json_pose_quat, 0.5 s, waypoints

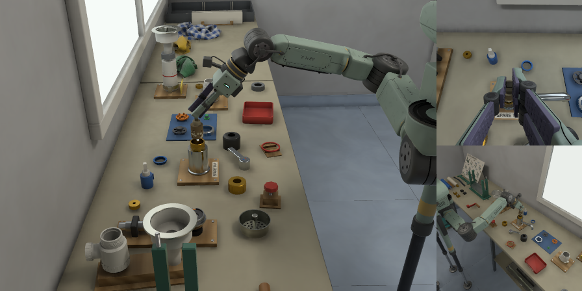R 684 -388 206, 66 -8 -74, -11 -99 0, 8. Base. Camera 753 729 738, -10 -86 -50, -99 12 -2
{"arm": {"position": [0.684, -0.388, 0.206], "rotation": [0.021, 0.932, -0.054, 0.357], "gripper": 0.008}, "base": [0.000, 0.000, 0.000]}

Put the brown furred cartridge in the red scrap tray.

{"arm": {"position": [0.641, -0.449, 0.207], "rotation": [0.035, 0.934, -0.112, 0.337], "gripper": 0.000}}
